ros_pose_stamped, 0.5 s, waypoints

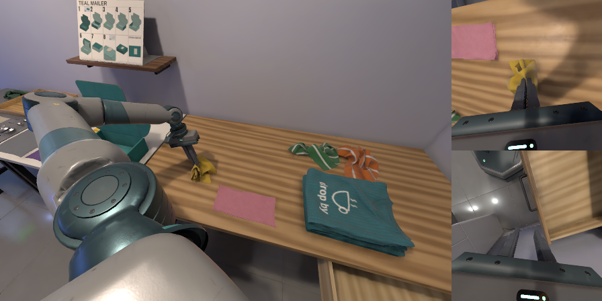R 452 -526 948, 0 1 -100, 99 17 0, 40. L 355 626 877, 16 -23 -96, -69 67 -27, 3. Base. Head 52 42. Camera 104 66 1493, 46 58 -67, 79 -62 0
right_pose: {position: {x: 0.4518, y: -0.5259, z: 0.9477}, orientation: {x: -0.643, y: -0.766, z: -0.004, w: 0.002}}
right_gripper: {position: 0.0397}
left_pose: {position: {x: 0.3548, y: 0.6257, z: 0.8775}, orientation: {x: -0.380, y: 0.914, z: -0.137, w: 0.031}}
left_gripper: {position: 0.0034}
base: {forward: 0.0000, left: 0.0000, turn_left: 0.000}
head: {pan: 0.907, tilt: 0.734}

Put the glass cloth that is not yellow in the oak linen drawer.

right_pose: {position: {x: 0.4517, y: -0.5259, z: 0.9478}, orientation: {x: -0.643, y: -0.766, z: -0.004, w: 0.002}}
left_pose: {position: {x: 0.3138, y: 0.6702, z: 0.8326}, orientation: {x: -0.373, y: 0.892, z: -0.249, w: 0.064}}
left_gripper: {position: 0.0055}
head: {pan: 0.906, tilt: 0.734}
